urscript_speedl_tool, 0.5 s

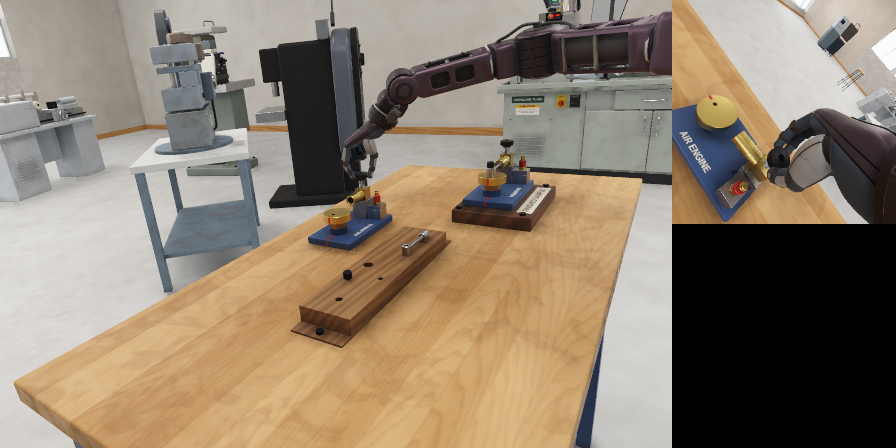R 30 262 1006, 0 100 0, -96 0 28, 21, tips 12 22 104, 20 56 105, 5 56 105, -8 34 54, -18 33 49. Camera 379, -3 35 94, 100 10 0

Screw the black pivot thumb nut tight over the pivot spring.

speedl(in_tool([-0.001, 0.000, 0.000, 0.00, 0.00, 1.90]), a=5)
rq_move(237)
set_thumb([0.001, 0.003, -0.001])
set_index([0.000, -0.003, 0.000])
set_middle([0.000, -0.003, -0.001])
set_ring([0.000, 0.000, -0.005])
set_little([-0.001, 0.000, -0.003])
